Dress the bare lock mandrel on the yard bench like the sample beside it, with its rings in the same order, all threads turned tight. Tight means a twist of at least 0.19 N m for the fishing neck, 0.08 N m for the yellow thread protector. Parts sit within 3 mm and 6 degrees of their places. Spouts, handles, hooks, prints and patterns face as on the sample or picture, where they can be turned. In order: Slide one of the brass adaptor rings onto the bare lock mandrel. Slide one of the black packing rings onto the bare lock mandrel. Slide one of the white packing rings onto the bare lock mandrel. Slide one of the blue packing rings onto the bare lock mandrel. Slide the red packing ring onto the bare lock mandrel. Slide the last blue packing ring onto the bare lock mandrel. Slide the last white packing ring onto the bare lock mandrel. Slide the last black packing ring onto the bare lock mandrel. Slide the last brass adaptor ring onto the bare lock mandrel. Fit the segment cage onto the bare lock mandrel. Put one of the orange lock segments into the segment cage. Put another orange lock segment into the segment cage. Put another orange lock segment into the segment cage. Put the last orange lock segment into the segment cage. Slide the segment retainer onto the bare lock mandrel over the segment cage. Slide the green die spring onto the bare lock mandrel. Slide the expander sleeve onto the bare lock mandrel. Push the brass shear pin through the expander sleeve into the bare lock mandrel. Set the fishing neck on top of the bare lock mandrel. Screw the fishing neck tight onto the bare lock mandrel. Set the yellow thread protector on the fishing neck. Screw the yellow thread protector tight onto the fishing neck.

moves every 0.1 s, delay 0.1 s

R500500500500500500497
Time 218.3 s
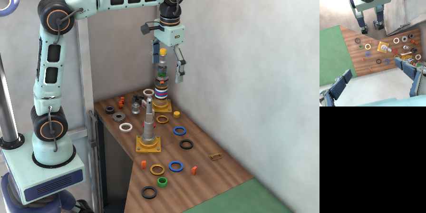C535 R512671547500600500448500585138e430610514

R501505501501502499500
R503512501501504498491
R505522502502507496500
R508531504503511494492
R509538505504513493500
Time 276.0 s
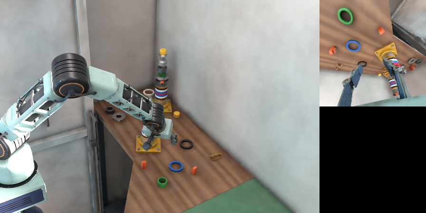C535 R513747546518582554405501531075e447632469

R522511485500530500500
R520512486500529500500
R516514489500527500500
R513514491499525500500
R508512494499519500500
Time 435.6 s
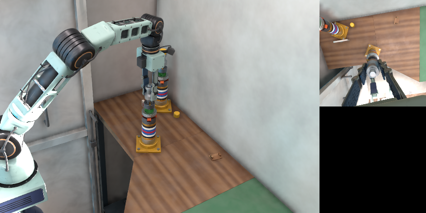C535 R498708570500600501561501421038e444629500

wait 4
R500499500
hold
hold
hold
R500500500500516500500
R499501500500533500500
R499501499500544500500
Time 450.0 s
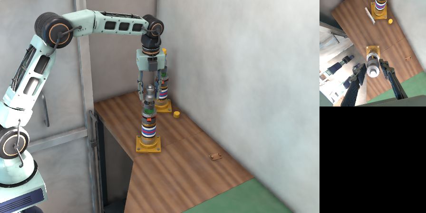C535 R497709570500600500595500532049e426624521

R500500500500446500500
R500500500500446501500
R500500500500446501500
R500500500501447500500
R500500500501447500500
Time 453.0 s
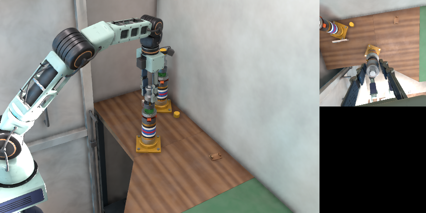C535 R498709570501600500561499421042e444629501

hold
hold
hold
R500500500500509500500
R500500500500524500500
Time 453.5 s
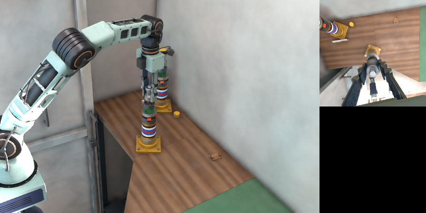C535 R497709570501600500561499421038e444629501

R500500500500537500500
R500500500500547500500
R500500500500552500500
R500501499500554500500
R500501499500554500500
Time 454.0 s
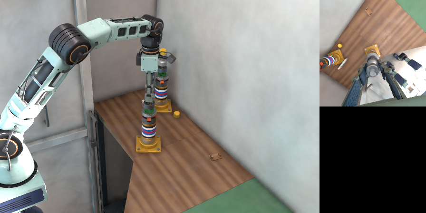C535 R497709570500600500483500401038e440627505

R500501499500553500500
R500501499500554499500
R500501498500554499500e494497504
R500501498500554500500
R499501498500553500500
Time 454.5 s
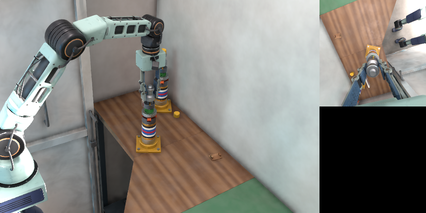C535 R498709571500600500407500463038e437626509

R499501498499553500500
R499501498499554500500
R499501498499554500500
R499501498499553500500
R498501498499554500500
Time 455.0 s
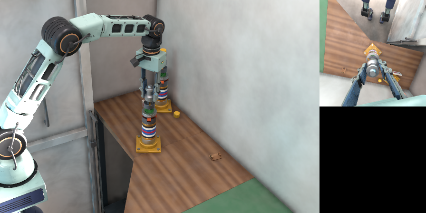C535 R498709571500600500419500559038e433625512

R498501498499554500500
R498501498499553500500
R498501498499553500500
R498501498499553501500
R498501499499554501500
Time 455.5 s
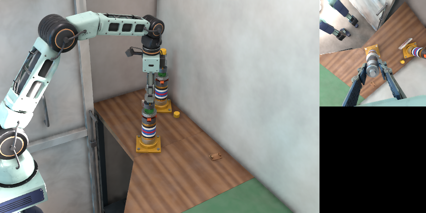C535 R498709571500600501498499600038e430624516

R498501499499553500500
R498501499499553500500
R498501499499554500500
R498501499500554501500
R499501499500554501500
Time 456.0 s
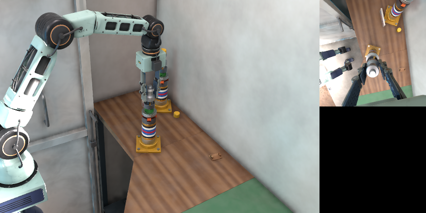C535 R498709570500600501589499545038e426624520

R499501499499554500500
R499501500499553500500
R499501500499554500500
R499501499499550500500
R500501499500543500500
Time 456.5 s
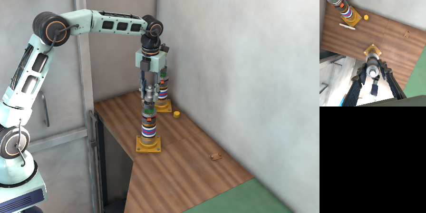C535 R498709570501600501590500456038e423625524

R500501499500531500500
hold
R500501499499504500500
hold
hold
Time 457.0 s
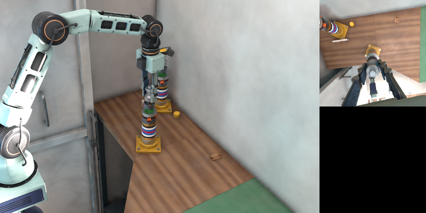C535 R497709570501600501562500421038e422625527

R500501499500501500517
hold
hold
hold
hold
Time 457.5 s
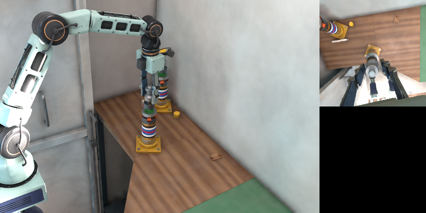C535 R497710570501600501561500421056e422625527

hold
R500495500500499500500
R500485500500496500500
R500474500500492500500
R500465500500489500500
R501467503499485501500
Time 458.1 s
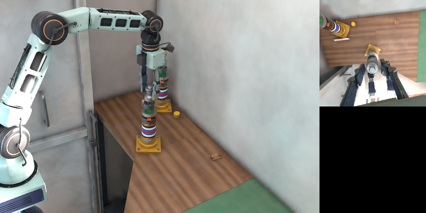C535 R497703570501600501566500425056e421625525

R503477507498480502500
R504495512497476502500
R505511516496472502500
R505521518496471502497
R507524519495470502500
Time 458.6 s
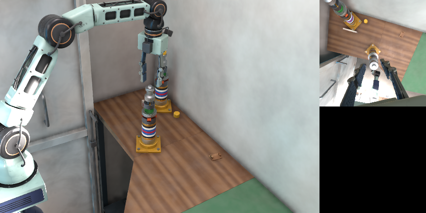C535 R499695575499600496590499457056e427629529

R507523518495470501500
R506524519495470500500
R506523519496471500500
R506522519496471499500
R507523518495470498500
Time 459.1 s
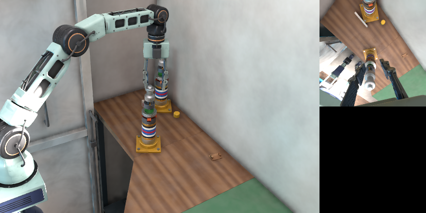C535 R503708585502599486599500513053e434641538

R506522518495470498497
R506523519496470497500
R507523519497470497500
R507522519497470497500
R507522519497471496500
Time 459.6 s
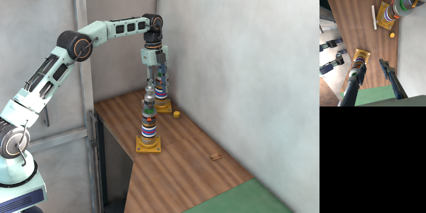C535 R507721595515597482576500565050e435649545

R507523520498470495500
R508523520498470495500e499500500
R511525521499471495497e503502500
R513526522500471495500
R516528524500471495496
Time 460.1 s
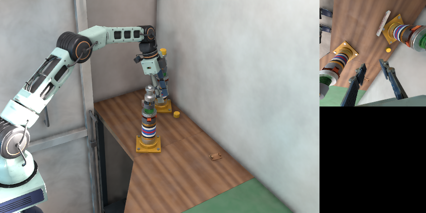C535 R511732605530595489534501594050e434651547

R520531526500471495500
R524532526501474496500
R527530525502479497500
R526525520502485497500
R520518514501492498500
